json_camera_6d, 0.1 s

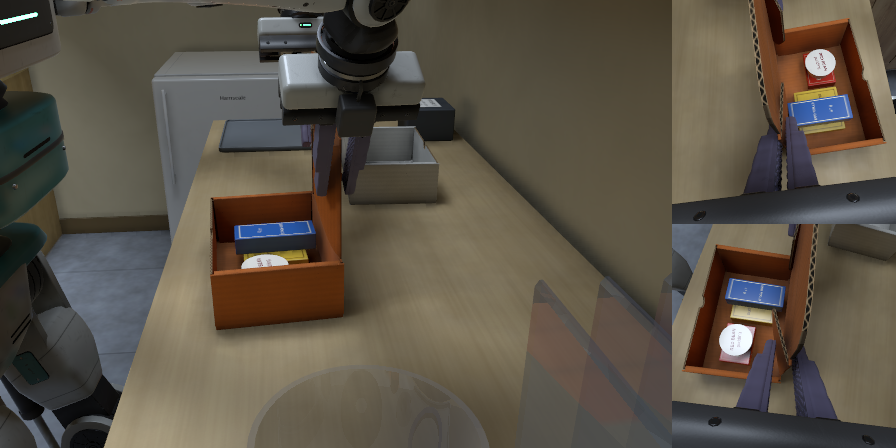R -1 -48 678, -10 55 83, 98 -7 16, 20. L -33 -122 837, 9 99 -12, -99 7 -15, 6. Base. Camera 401, 0 -91 -41
{"right": {"position": [-0.001, -0.048, 0.678], "rotation": [-0.148, -0.829, 0.539, 0.984, -0.070, 0.163], "gripper": 0.020}, "left": {"position": [-0.033, -0.122, 0.837], "rotation": [0.140, -0.133, -0.981, -0.986, 0.067, -0.150], "gripper": 0.006}, "base": [0.000, 0.000, 0.000]}

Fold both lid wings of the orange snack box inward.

{"right": {"position": [-0.005, -0.047, 0.678], "rotation": [-0.143, -0.828, 0.542, 0.985, -0.068, 0.157], "gripper": 0.046}, "left": {"position": [-0.037, -0.121, 0.836], "rotation": [0.141, -0.138, -0.980, -0.986, 0.068, -0.152], "gripper": 0.046}, "base": [0.000, 0.000, 0.000]}
